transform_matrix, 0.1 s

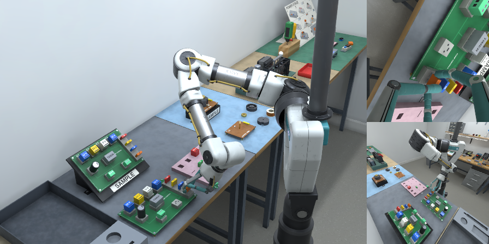R 390 -107 47, 50 -28 -82, 71 -41 57, 32, tips 0 22 185, 19 11 200, -19 11 200. Base. Camera 267 1154 1118, 10 -85 -52, -99 -10 -2
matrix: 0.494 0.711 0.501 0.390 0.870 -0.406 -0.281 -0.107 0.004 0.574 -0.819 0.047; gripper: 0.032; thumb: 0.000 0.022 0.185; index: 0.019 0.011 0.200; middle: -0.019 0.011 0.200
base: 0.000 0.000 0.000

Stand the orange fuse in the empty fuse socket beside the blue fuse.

matrix: 0.494 0.713 0.498 0.391 0.870 -0.407 -0.279 -0.108 0.004 0.571 -0.821 0.040; gripper: 0.017; thumb: 0.000 0.010 0.191; index: 0.010 0.012 0.199; middle: -0.012 0.011 0.198
